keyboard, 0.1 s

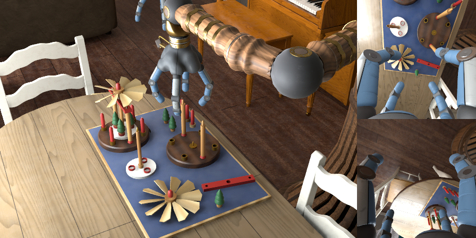R -84 746 1874, 0 100 0, 7 0 -100, 195, tips 0 -110 179, 109 0 179, 0 109 179, -109 0 179. L -14 744 1208, 0 100 0, 18 0 98, 115, tips 0 72 179, 62 0 179, 0 -62 179, -62 0 179. Camera 1055, -2 56 83, 100 3 0

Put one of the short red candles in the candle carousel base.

L> d2 f4 w17 e1 x21 thumb 0 -5 0 index -3 0 0 middle 0 4 0 ring 3 0 0
